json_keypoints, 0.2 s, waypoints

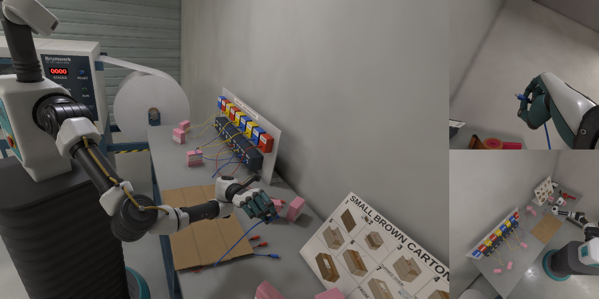R 255 -743 306, -21 -93 -31, -34 -23 91, 0, tips 18 37 105, 19 57 107, 7 44 64, -10 41 58, -20 39 54. Base. Camera -226 -917 764, 71 53 -47, 64 -77 9
{"arm": {"points": [280.2, -632.3, 343.7, 258.7, -741.1, 296.8, 251.9, -745.8, 315.1], "thumb": [17.7, 36.7, 104.8], "index": [18.5, 57.2, 107.0], "middle": [6.7, 43.7, 64.0], "ring": [-9.8, 40.8, 57.7], "little": [-20.2, 38.6, 53.7]}, "base": [0.0, 0.0, 0.000]}

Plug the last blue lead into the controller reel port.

{"arm": {"points": [286.8, -632.1, 368.5, 263.6, -742.1, 325.4, 257.1, -746.2, 343.9], "thumb": [21.8, 59.5, 89.5], "index": [24.6, 33.0, 87.8], "middle": [6.6, 43.8, 63.9], "ring": [-10.0, 41.2, 57.1], "little": [-19.8, 38.8, 53.5]}}
